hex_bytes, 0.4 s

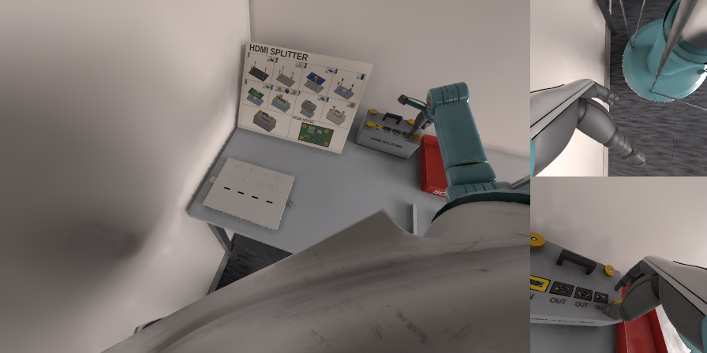R 507 527 517, 0 100 2, 76 -1 65, 18, tips 17 23 125, 15 69 125, 7 44 75. L -208 836 -229, 31 70 -64, 28 -71 -65, 96, tips 15 12 123, 21 -106 124, 4 -106 125. Base. Head -26 57. Camera 1480, 0 84 54, 100 0 0

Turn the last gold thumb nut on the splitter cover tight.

721734806800800800D557F17E37FF800800800800800800800800800800800800000800800800800800800800800800800800800800800
